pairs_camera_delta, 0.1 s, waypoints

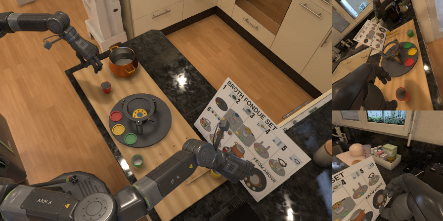R 246 168 880, 34 6 94, 80 50 -32, 28, tips 15 25 125, 23 68 125, 7 69 126, -10 40 66, -22 39 60. L -330 -190 1171, 5 55 83, -88 -37 29, 46, tips 15 -16 124, 24 -78 126, 7 -77 125, -10 -40 66, -22 -39 59. Base. Camera 1074, 0 -54 -84

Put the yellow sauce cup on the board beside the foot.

R: position x=+0 y=+1 z=+0 rotation rx=+0.1 ry=+0.0 rz=+0.0 grip=-1 thumb thumb_x=+0 thumb_y=+0 thumb_z=+0 ring ring_x=+0 ring_y=+0 ring_z=+0 little little_x=+0 little_y=+1 little_z=-1 | L: position x=+0 y=+0 z=-1 rotation rx=+0.2 ry=-0.1 rz=+0.5 grip=-1 thumb thumb_x=+0 thumb_y=+0 thumb_z=+0 index index_x=+0 index_y=+0 index_z=+0 middle middle_x=+0 middle_y=+0 middle_z=+0 ring ring_x=+0 ring_y=+1 ring_z=+0 little little_x=+0 little_y=+0 little_z=+0 | base forward=-16 left=+59 turn_left=+0.0
